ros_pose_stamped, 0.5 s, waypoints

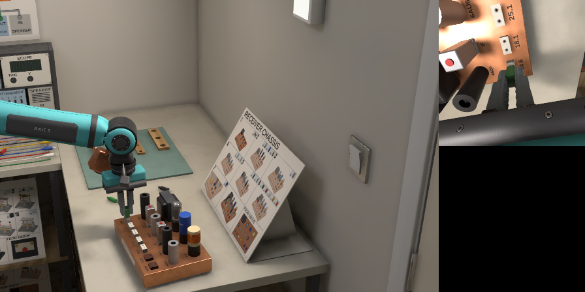R 178 -480 81, 0 0 -100, -49 87 0, 11. Base. Camera -1236 -869 948, 90 8 -42, 9 -100 0
pose: {position: {x: 0.1782, y: -0.4797, z: 0.0806}, orientation: {x: -0.253, y: 0.967, z: -0.002, w: 0.000}}
gripper: {position: 0.0107}
base: {forward: 0.0000, left: 0.0000, turn_left: 0.000}

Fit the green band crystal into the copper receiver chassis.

pose: {position: {x: 0.1782, y: -0.4800, z: 0.0660}, orientation: {x: -0.253, y: 0.967, z: -0.002, w: 0.001}}
gripper: {position: 0.0000}
base: {forward: 0.0006, left: 0.0003, turn_left: 0.000}
